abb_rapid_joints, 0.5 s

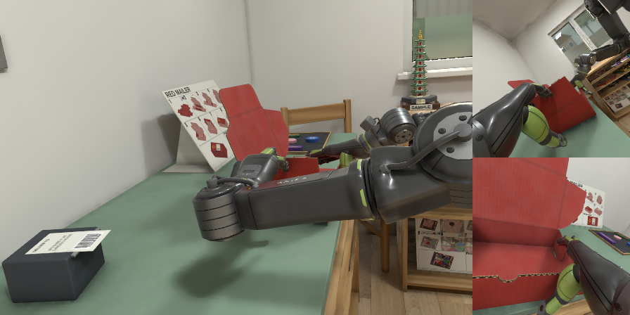R joints -4 12 -23 111 -22 -55 69, 470 -141 802, 41 27 -87, 84 -49 24, 96, tips 15 -37 105, 21 130 107, 4 131 108, -13 131 105, -31 124 85. L joints 43 27 -35 45 -52 88 79, 512 136 882, -3 -75 -66, 0 66 -75, 89, tips 15 4 124, 24 -97 125, 7 -103 124, -10 -41 66, -21 -39 59. Torso joints 451. Base. Camera 327 802 1132, 35 -90 -25, -94 -34 -10
T_ROB_R: MoveAbsJ [-4.5,12.2,-22.5,111.4,-22.5,-54.7,69.0], vmax, fine, tool0;
T_ROB_R: g_MoveTo 96.0;
T_ROB_R: Set_thumb [14.9,-36.8,105.3];
T_ROB_R: Set_index [21.3,130.4,107.4];
T_ROB_R: Set_middle [3.9,130.7,108.0];
T_ROB_R: Set_ring [-13.0,131.2,105.0];
T_ROB_R: Set_little [-30.6,124.1,84.6];
T_ROB_L: MoveAbsJ [42.9,26.5,-35.4,44.7,-51.6,87.5,79.1], vmax, fine, tool0;
T_ROB_L: g_MoveTo 89.2;
T_ROB_L: Set_thumb [15.0,4.1,124.0];
T_ROB_L: Set_index [24.0,-97.0,125.5];
T_ROB_L: Set_middle [6.6,-103.2,123.8];
T_ROB_L: Set_ring [-10.0,-40.5,65.6];
T_ROB_L: Set_little [-21.4,-38.5,59.2];
Set_torso [451.1];
Set_base [0.0,0.0,0.0];

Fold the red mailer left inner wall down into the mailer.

T_ROB_R: MoveAbsJ [-4.3,12.2,-22.4,110.7,-21.3,-54.6,69.2], vmax, fine, tool0;
T_ROB_R: Set_thumb [15.1,-37.8,105.3];
T_ROB_R: Set_index [14.4,132.5,103.9];
T_ROB_R: Set_middle [9.8,119.9,113.6];
T_ROB_R: Set_ring [-12.9,131.3,104.9];
T_ROB_R: Set_little [-30.6,124.7,84.1];
T_ROB_L: MoveAbsJ [46.9,17.5,-34.4,26.0,-48.4,96.5,69.1], vmax, fine, tool0;
T_ROB_L: g_MoveTo 88.0;
T_ROB_L: Set_thumb [15.1,3.2,123.9];
T_ROB_L: Set_index [23.9,-97.0,125.5];
T_ROB_L: Set_middle [6.7,-100.3,125.2];
T_ROB_L: Set_ring [-10.0,-40.5,65.3];
T_ROB_L: Set_little [-20.7,-38.6,58.4];
